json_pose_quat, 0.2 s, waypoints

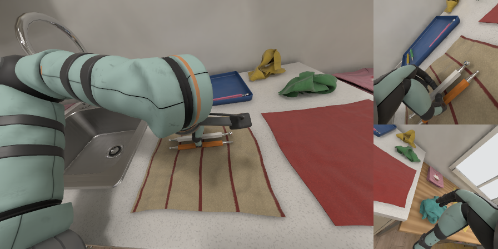R 437 -325 1085, 0 0 -100, 100 0 0, 81, tips 13 -10 103, 18 89 104, 3 90 105. L 465 173 922, 0 0 -100, -87 -49 0, 4, tips 14 -26 90, 15 -48 91, 5 -37 54. Base. Head 32 20. Camera 283 48 1156, 60 50 -63, 49 -85 -21
{"right": {"position": [0.437, -0.325, 1.085], "rotation": [0.002, -0.707, -0.707, 0.000], "gripper": 0.081, "thumb": [0.013, -0.010, 0.103], "index": [0.018, 0.089, 0.104], "middle": [0.003, 0.090, 0.105]}, "left": {"position": [0.465, 0.173, 0.922], "rotation": [0.000, -0.864, 0.504, 0.001], "gripper": 0.004, "thumb": [0.014, -0.026, 0.090], "index": [0.015, -0.048, 0.091], "middle": [0.005, -0.037, 0.054]}, "base": [0.000, 0.000, 0.000], "head": [0.557, 0.350]}

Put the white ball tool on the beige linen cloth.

{"right": {"rotation": [0.001, -0.707, -0.707, 0.000]}, "left": {"position": [0.465, 0.174, 0.922], "rotation": [0.000, -0.865, 0.502, 0.001], "gripper": 0.003}, "head": [0.555, 0.352]}
